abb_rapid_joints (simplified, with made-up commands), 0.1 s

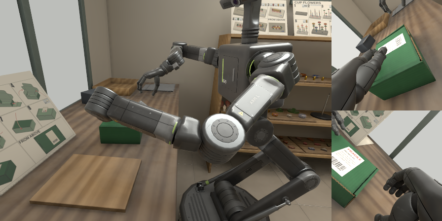R joints 107 56 -103 138 39 -74 86, 452 -161 920, 24 2 -97, 96 11 24, 49, tips 14 14 124, 21 79 125, 4 79 125, -12 79 121, -28 81 109. L joints 65 35 -46 72 104 -76 -62, 570 147 852, 3 -27 -96, -10 96 -28, 20, tips 55 -104 74, 27 -142 97, 4 -136 118, -17 -143 99, -40 -123 85. Torso joints 218. Base. Camera 455 761 1167, -10 -93 -35, -99 10 4
T_ROB_R: MoveAbsJ [107.1,56.2,-103.5,138.2,38.7,-73.8,86.4], v10, fine, tool0;
T_ROB_R: g_MoveTo 49.4;
T_ROB_R: Set_thumb [14.4,14.5,124.3];
T_ROB_R: Set_index [20.9,78.9,125.2];
T_ROB_R: Set_middle [3.7,78.9,125.3];
T_ROB_R: Set_ring [-12.5,79.4,121.3];
T_ROB_R: Set_little [-27.6,81.4,109.3];
T_ROB_L: MoveAbsJ [64.6,35.3,-46.0,71.6,103.6,-75.6,-62.2], v10, fine, tool0;
T_ROB_L: g_MoveTo 20.5;
T_ROB_L: Set_thumb [55.3,-103.8,74.1];
T_ROB_L: Set_index [26.9,-142.4,97.3];
T_ROB_L: Set_middle [4.3,-136.2,117.5];
T_ROB_L: Set_ring [-17.3,-143.0,99.2];
T_ROB_L: Set_little [-39.9,-123.0,85.5];
Set_torso [217.9];
Set_base [0.0,0.0,0.0];

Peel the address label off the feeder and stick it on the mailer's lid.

T_ROB_R: MoveAbsJ [107.1,56.2,-103.5,138.1,38.7,-73.7,86.4], v10, fine, tool0;
T_ROB_R: g_MoveTo 49.7;
T_ROB_R: Set_thumb [14.6,14.2,124.3];
T_ROB_R: Set_index [20.8,79.1,125.2];
T_ROB_R: Set_middle [3.7,79.0,125.3];
T_ROB_R: Set_ring [-12.5,79.6,121.3];
T_ROB_R: Set_little [-27.6,81.6,109.2];
T_ROB_L: MoveAbsJ [62.0,43.5,-43.6,77.4,105.7,-75.0,-59.6], v400, fine, tool0;
T_ROB_L: g_MoveTo 27.2;
T_ROB_L: Set_thumb [55.5,-104.0,74.6];
T_ROB_L: Set_index [27.1,-142.8,96.7];
T_ROB_L: Set_middle [3.9,-148.7,107.0];
T_ROB_L: Set_ring [-17.2,-144.1,97.3];
T_ROB_L: Set_little [-39.9,-123.1,85.6];
Set_base [-0.1,-0.1,0.0];
